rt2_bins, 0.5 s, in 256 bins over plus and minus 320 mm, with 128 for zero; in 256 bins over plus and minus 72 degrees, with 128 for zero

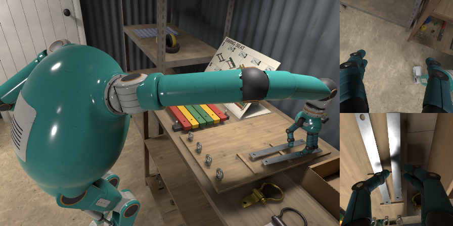R 531 -591 880, -8 -1 -100, -35 -93 4, 30, tips 0 -24 146, 12 23 147, -12 23 147. L 163 372 583, 51 0 -86, 0 -100 0, 126, tips 0 75 145, 12 -74 147, -12 -74 147. Base. Camera -251 -755 1441, 56 62 -55, 75 -66 3

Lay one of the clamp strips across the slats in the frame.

0 128 128 126 128 127 128 221 128 130 127 128 126 128 128 126 128 128 128 128 128 128 128 0 128 128 128 128 128 128 128 128 128 128 128 128
